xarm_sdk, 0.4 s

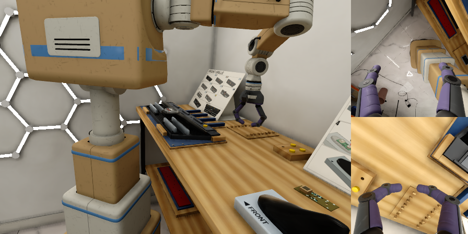R 261 -493 76, 0 1 -100, 36 93 1, 28, tips 0 -23 130, 0 22 131. L 255 256 171, 0 0 -100, 0 -100 0, 126, tips 0 75 146, 0 -74 147. Base. Camera -586 -478 328, 91 32 -27, 34 -94 3
right.set_servo_cartesian([260.9, -492.7, 75.9, 179.6, -0.4, 158.7])
right.set_gripper_position(190)
right.move_thumb(0.0, -22.9, 130.3)
right.move_index(0.0, 21.9, 130.7)
left.set_servo_cartesian([255.1, 255.7, 171.4, -180.0, 0.1, 0.0])
left.set_gripper_position(850)
left.move_thumb(0.0, 74.6, 146.0)
left.move_index(0.0, -74.1, 146.5)
base.move(0.0, 0.0, 0.0)

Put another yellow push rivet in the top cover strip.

right.set_servo_cartesian([250.5, -598.4, 75.9, 179.9, -0.2, 160.3])
right.move_thumb(0.0, -23.0, 130.3)
right.move_index(0.0, 22.2, 131.3)
left.set_servo_cartesian([255.1, 255.7, 171.2, -179.9, 0.2, 0.0])
base.move(-0.1, 0.0, 0.0)
